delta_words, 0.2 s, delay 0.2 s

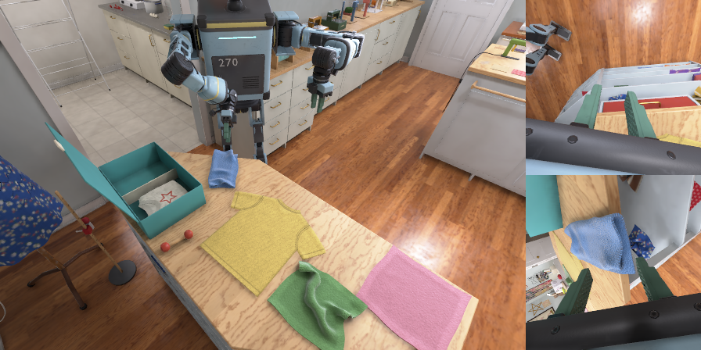R -171 759 1028, -2 62 -78, 1 78 62, 60. L 234 577 1006, 1 100 0, 47 0 -88, 32. Base. Camera 818, 0 70 71, 100 0 0

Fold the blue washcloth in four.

R left 3 down 33 near 16 tipnear 3 ccw 1 L right 0 B500500500
